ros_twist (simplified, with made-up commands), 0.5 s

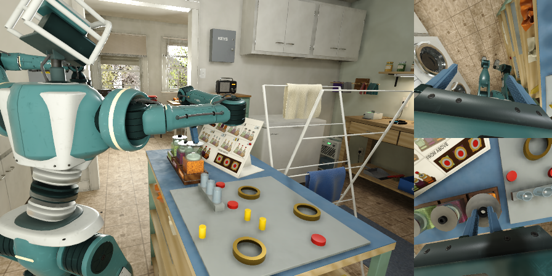R 443 -294 190, 11 -17 -98, -82 -58 0, 21. L 352 221 288, 0 0 -100, 0 -100 0, 110. Base. Camera -549 -591 469, 94 23 -25, 25 -97 3

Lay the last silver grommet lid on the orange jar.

right_twist: {linear: {x: -0.007, y: 0.009, z: -0.016}, angular: {x: 0.00, y: 0.00, z: 0.00}}
right_gripper: {position: 0.000}
left_twist: {linear: {x: 0.000, y: 0.000, z: 0.000}, angular: {x: 0.00, y: 0.00, z: 0.00}}
left_gripper: {position: 0.110}
cmd_vel: {linear: {x: 0.000, y: 0.000}, angular: {z: 0.000}}
